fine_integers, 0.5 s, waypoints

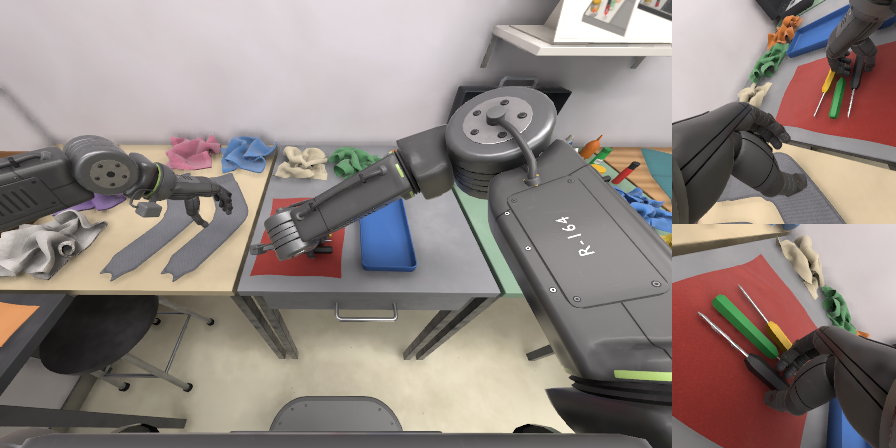R 465 58 797, 0 -14 -99, 100 -3 0, 25, tips 13 21 105, 17 58 105, 3 58 105, -11 58 102, -23 60 92. L 482 262 893, 0 0 -100, -75 66 0, 40, tips 13 -13 105, 18 -65 105, 3 -66 105, -11 -66 102, -23 -68 92. Base. Head 0 49. Camera 132 2 1269, 66 0 -75, 0 -100 0
46545,5800,79709,21818,21119,-1496,2485,1272,2057,10496,1745,5814,10517,337,5789,10544,-1068,5821,10172,-2284,6012,9181,48161,26175,89298,13012,-28577,45,3998,1274,-1300,10456,1757,-6525,10548,302,-6591,10528,-1063,-6627,10224,-2289,-6759,9208,0,0,0,6,8516

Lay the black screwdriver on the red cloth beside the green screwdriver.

46421,5871,81764,21817,21118,-1499,2544,1289,2020,10494,1755,5852,10517,340,5824,10542,-1066,5853,10170,-2272,6053,9180,48192,26094,89339,13013,-28579,40,3998,1284,-1276,10456,1754,-6542,10549,305,-6600,10525,-1057,-6558,10247,-2284,-6778,9206,10,-29,-4,4,8516
